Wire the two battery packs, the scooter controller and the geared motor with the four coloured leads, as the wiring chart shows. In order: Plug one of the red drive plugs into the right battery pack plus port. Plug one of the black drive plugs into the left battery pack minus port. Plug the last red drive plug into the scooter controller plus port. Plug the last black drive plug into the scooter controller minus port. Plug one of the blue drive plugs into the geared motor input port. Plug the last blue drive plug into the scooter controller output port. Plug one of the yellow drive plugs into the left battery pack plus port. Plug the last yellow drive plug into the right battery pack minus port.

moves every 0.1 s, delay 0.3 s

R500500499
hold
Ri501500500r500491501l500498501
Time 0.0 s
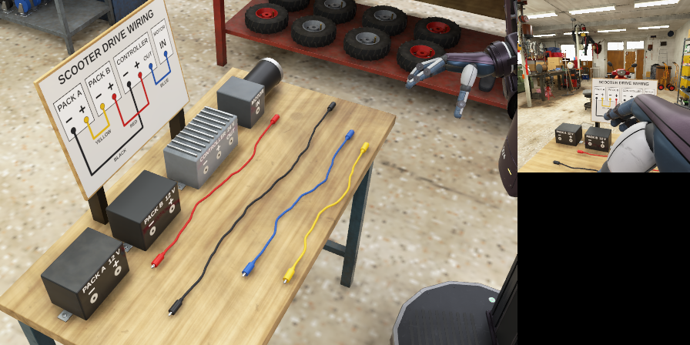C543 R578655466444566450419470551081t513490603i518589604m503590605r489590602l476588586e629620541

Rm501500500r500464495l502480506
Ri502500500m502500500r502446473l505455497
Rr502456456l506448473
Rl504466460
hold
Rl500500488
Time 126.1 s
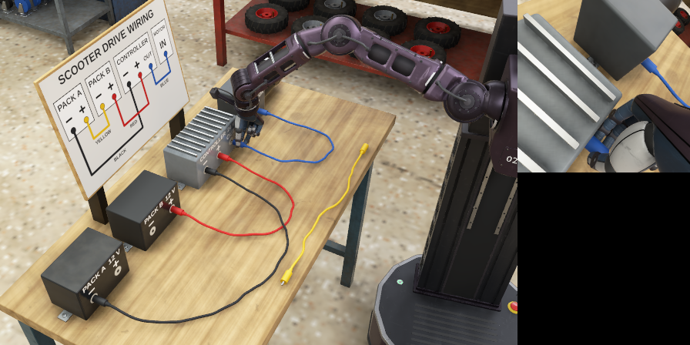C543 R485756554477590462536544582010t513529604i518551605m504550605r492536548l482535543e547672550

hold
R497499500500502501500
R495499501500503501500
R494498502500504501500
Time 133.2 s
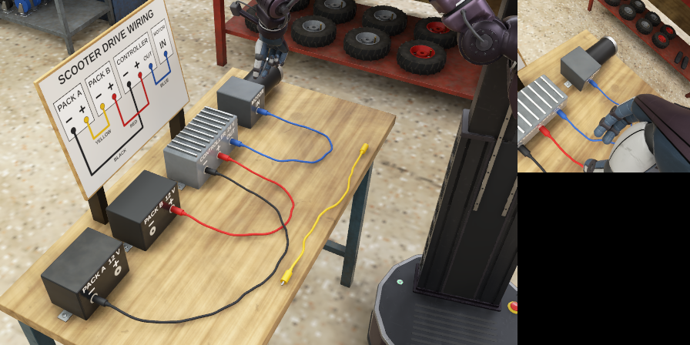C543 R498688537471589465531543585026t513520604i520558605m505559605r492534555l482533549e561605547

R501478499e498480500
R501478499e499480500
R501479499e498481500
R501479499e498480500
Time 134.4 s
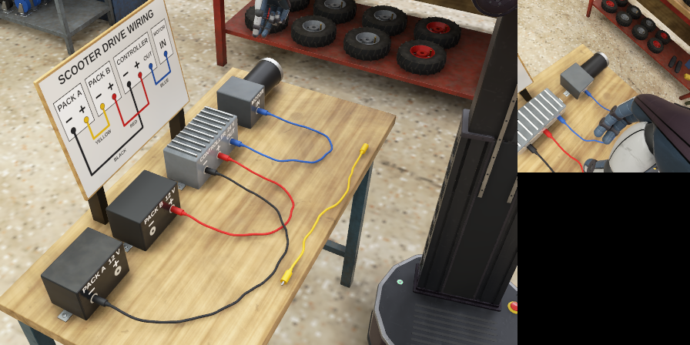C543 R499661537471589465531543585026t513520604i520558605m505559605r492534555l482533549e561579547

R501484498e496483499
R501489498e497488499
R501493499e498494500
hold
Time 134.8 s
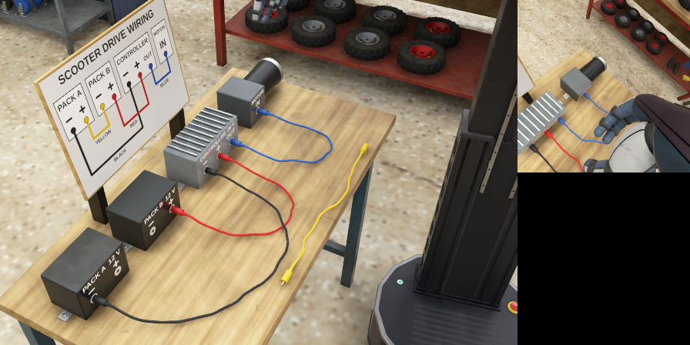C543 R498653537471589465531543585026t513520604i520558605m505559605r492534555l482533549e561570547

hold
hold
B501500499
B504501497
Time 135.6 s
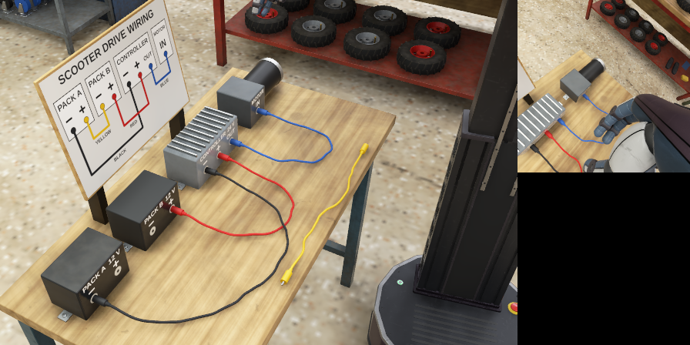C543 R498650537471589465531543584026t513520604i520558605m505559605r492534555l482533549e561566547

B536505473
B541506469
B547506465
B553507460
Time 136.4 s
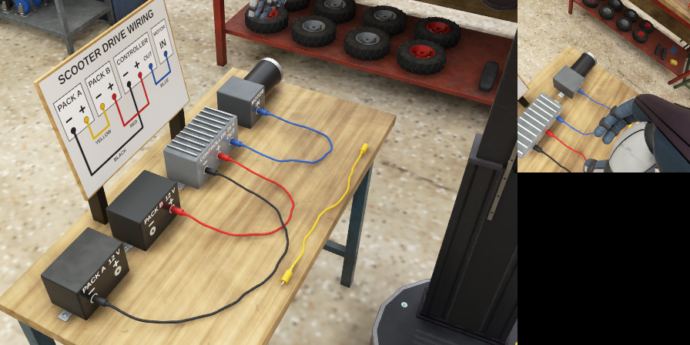C543 R497650532466589470545543578026t513520604i520558605m505559605r492534555l482533549e560566533

B570508447
B573508445
B573508445
B576508443
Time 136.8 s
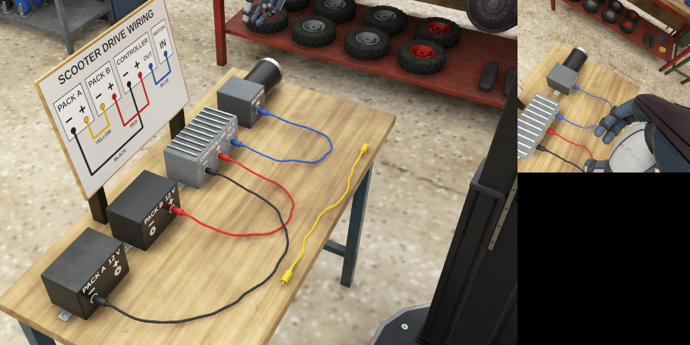C543 R495650528462589475555543571026t513520604i520558605m505559605r492534555l482533549e557566520

B575508443
B577508442
B574508444
B574508444
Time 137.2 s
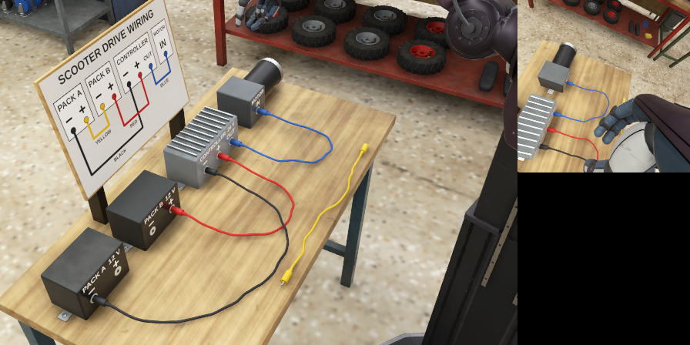C543 R492650523458589482566543561026t513520604i520558605m505559605r492534555l482533549e552566506

B572508446
B569508448
B567508450
B563508452
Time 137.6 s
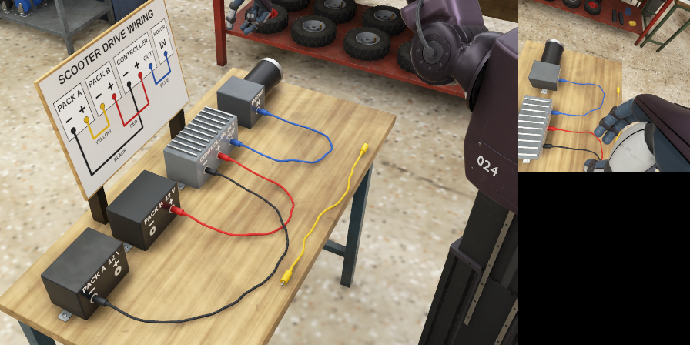C543 R488650519456589489575543549026t513520604i520558605m505559605r492534555l482533549e545567492

B559507455
B556507457
B550506462
B546506466
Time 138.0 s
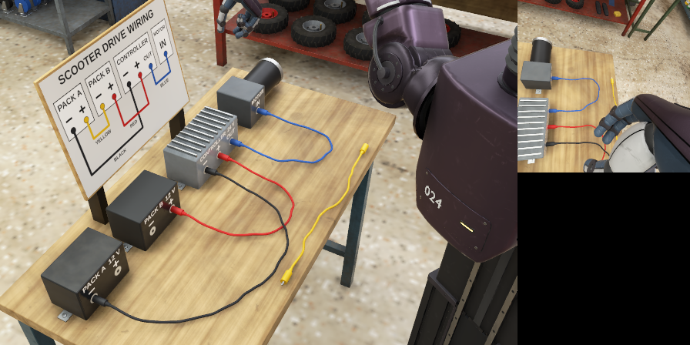C543 R484650516455589495581543540026t513520604i520558605m505559605r492534555l482533549e536567481

B540505470
B535505474
B529504478
B522503483
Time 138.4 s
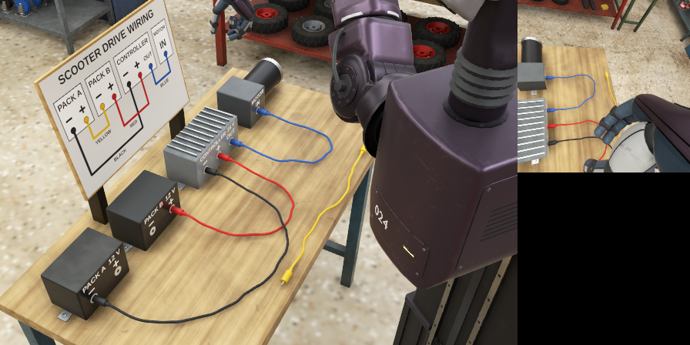C543 R481650515455589501585543529026t513520604i520558605m505559605r492534555l482533549e529566474

B515502488
B509502493
hold
hold
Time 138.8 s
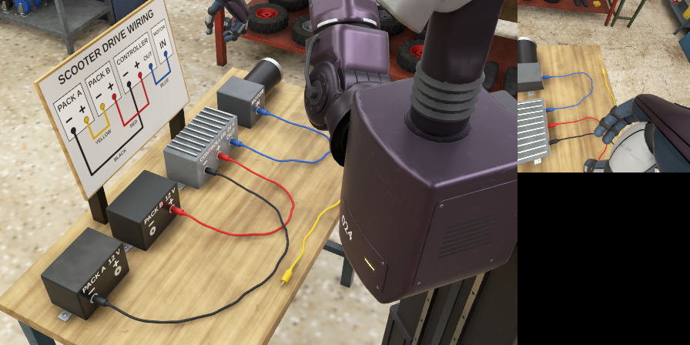C543 R478650514455589503587543524026t513520604i520558605m505559605r492534555l482533549e524566470

hold
hold
hold
hold
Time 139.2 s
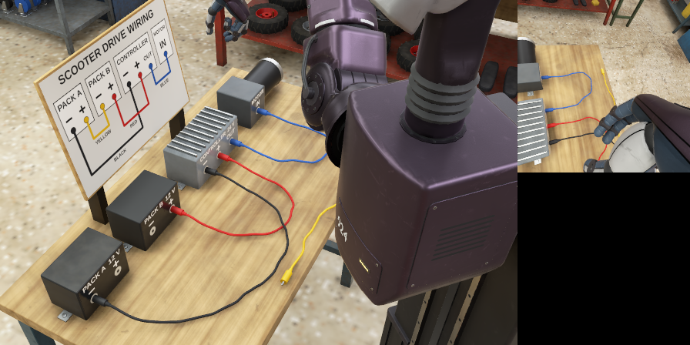C543 R479650514455589504587543523026t513520604i520558605m505559605r492534555l482533549e523566469

hold
hold
hold
R499501498
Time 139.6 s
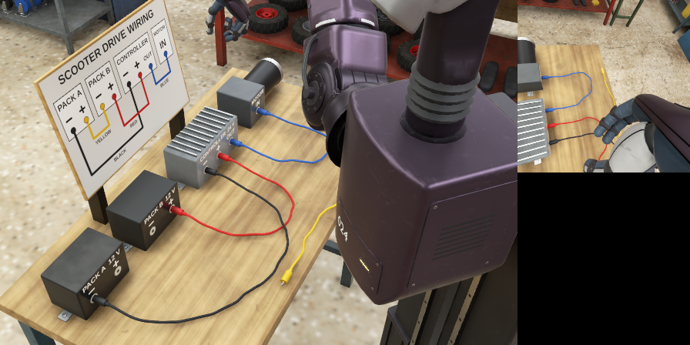C543 R479650514455589504587543523026t513520604i520558605m505559605r492534555l482533549e523566469

R495504497500502501500
R489511495501504503500
R482518493501506504500
R476527490500509506500
R472535486500512508500
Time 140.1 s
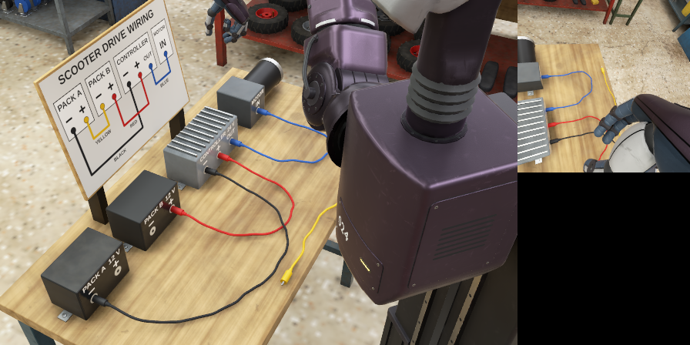C543 R478651514454589504587544522026t513520604i520558605m505559605r492534555l482533549e523567469

R471544481499516509500e472521508
R472551475497519510500e469525508
R476558470494523511500e470531509
R481565464491528512500e473537510
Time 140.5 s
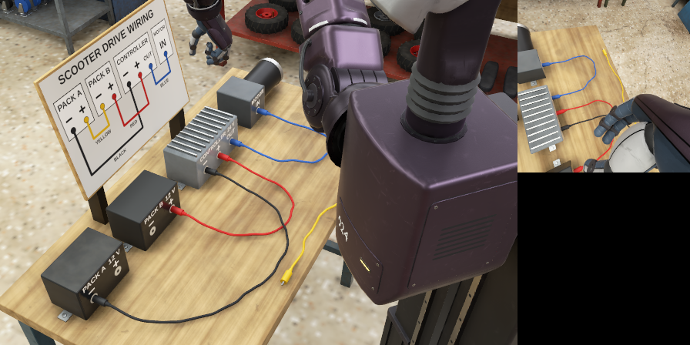C543 R468663510447584512585552510026t513520604i520558605m505559605r492534555l482533549e516571472

R488571458488533512500
R497572454486538512500
R507574450483544510500
R518573447480549508500
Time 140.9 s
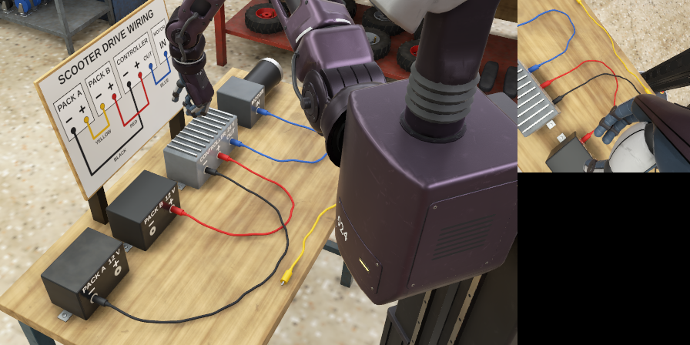C543 R459684500442578522576562482026t513520604i520558605m505559605r492534555l482533549e503583475

R527568447478552506500
R535562447477556505500
R540554449476559503500
R544547452475561502500
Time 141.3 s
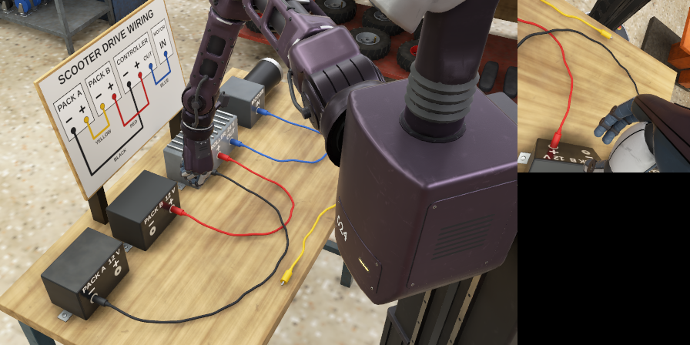C543 R462717480451578539534558426026t513520604i520558605m505559605r492534555l482533549e496603478

R545538457475562501500e532547503
R546529466477562500500
R545521476479560500500
R541514483482556502500
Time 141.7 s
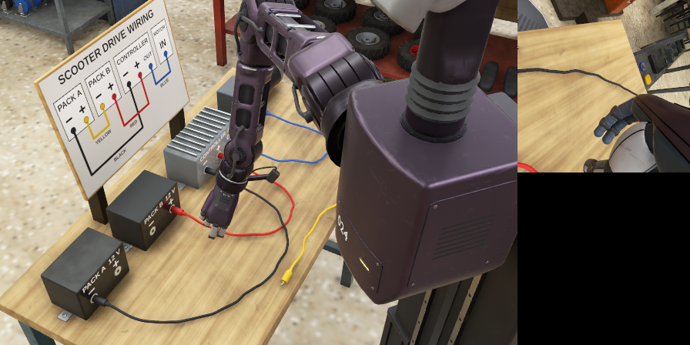C543 R480738461482591538461529413026t513520604i520558605m505559605r492534555l482533549e503625481

R539509490484553503500
R537504496487550504500
R533501500489545504500
R529499503492538504500e531507496
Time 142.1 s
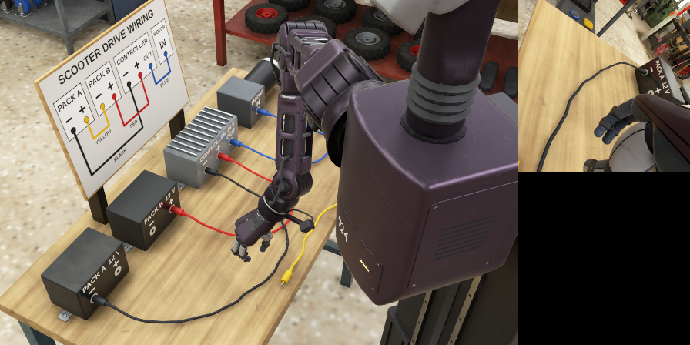C543 R498747451504599515407509465026t513520604i520558605m505559605r492534555l482533549e518639481

R524497505494531504500e525504496
R519497505496525504500e521502496
R514497503497518503500e516501497
R508498501499510502500e509501498
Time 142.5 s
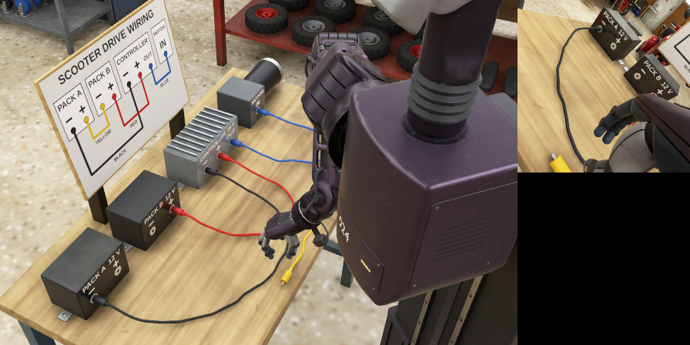C543 R511747452502600498403503523026t513520604i520558605m505559605r492534555l482533549e534644480

hold
hold
R499500499500500500500
hold
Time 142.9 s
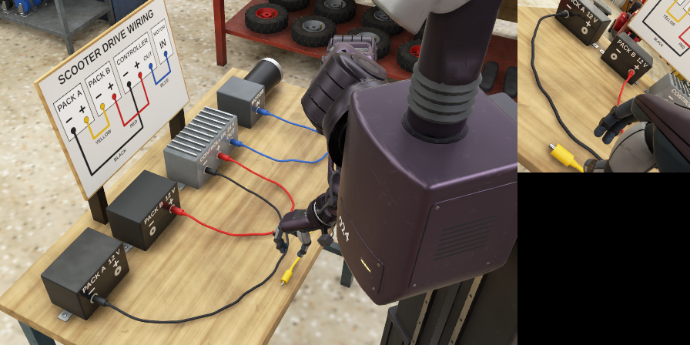C543 R516746453497600494410500544026t513520604i520558605m505559605r492534555l482533549e540644479

hold
R498507495
R496515492
R495524491501501500500
R496529493
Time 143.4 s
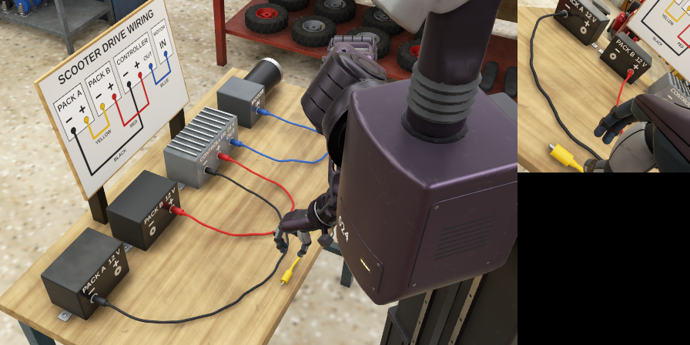C543 R516746453497600494410500544026t513520604i520558605m505559605r492534555l482533549e541645478

R497529495
R498525497
R499518498
R500513499
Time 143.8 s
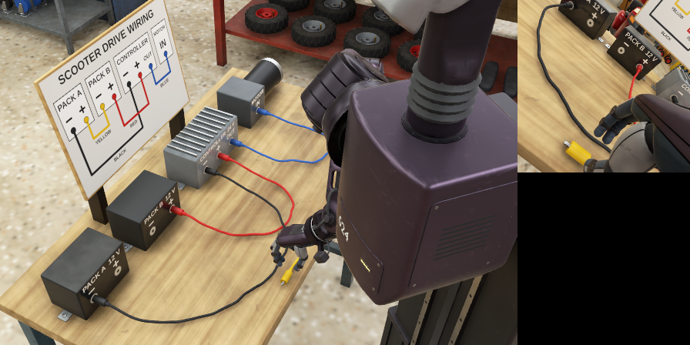C543 R515756450497600495411500545026t513520604i520558605m505559605r492534555l482533549e544653474

hold
R500502499
hold
hold
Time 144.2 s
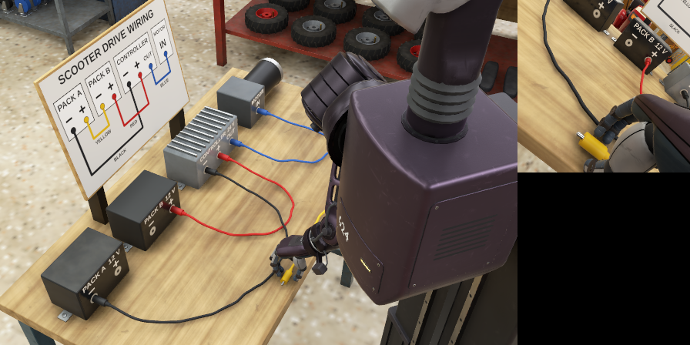C543 R514764450497600495411499545026t513520604i520558605m505559605r492534555l482533549e546659469

R499500498t500502500i500499500m500499500
Rt500507499i500497500m500497500r500500499l501500499
R499500498t501511498i499495499m500495499r500500498l501500498
R499500498t501511498i499495499m500495499
Rt500508498i500495499m500495499r500500498l500500498
Rt500506498i500495499r500500498l500500498
Rt500506498m499496499r500500498
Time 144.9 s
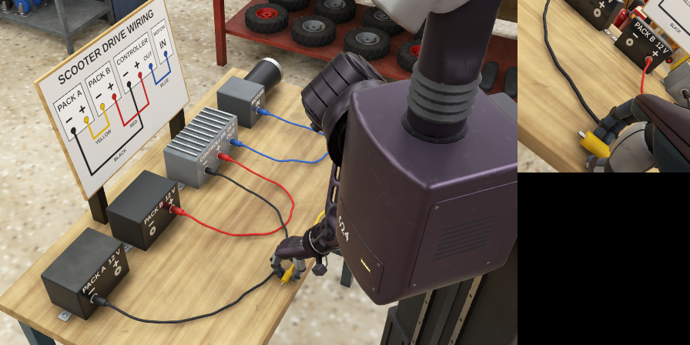C543 R514764450497600495411500545017t513526604i520556605m505556605r492534554l482533549e546660468

R499498499t500507498i499495499m499496499r500500498l500500498
R497491498r500500498
R494482497500501501500t501508498m500496499r500500498l500501498e492488511
R486476496498506505500r500500498e494487511
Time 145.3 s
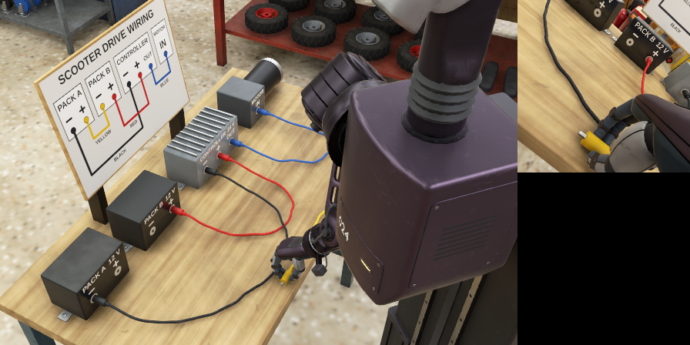C543 R514764450497600495411500545013t513529603i520554605m505554604r492534552l482533546e546660468

R478475495495512509500
R472477493492518512500
R468481491490522513500t501509498i500495499m500495499r500501499l500501499
R464485490489525512500
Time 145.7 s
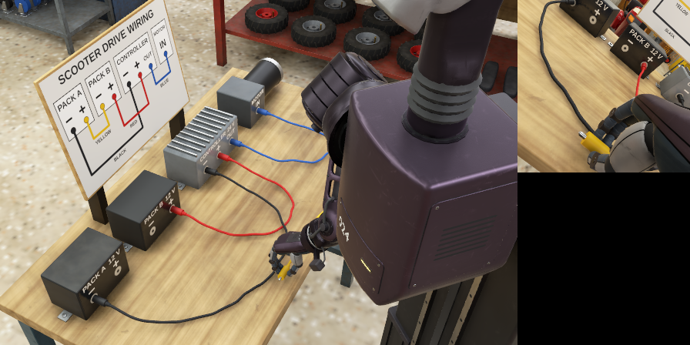C543 R512758449494600494412498548012t513529603i519553605m505553605r492534549l482534544e544656471

R461489490489527509500
R459492489488527506500t501511497i499494499m500494498r499501499e493516490
R458494489488526503500e493519487
R457496490487525501500e493522483
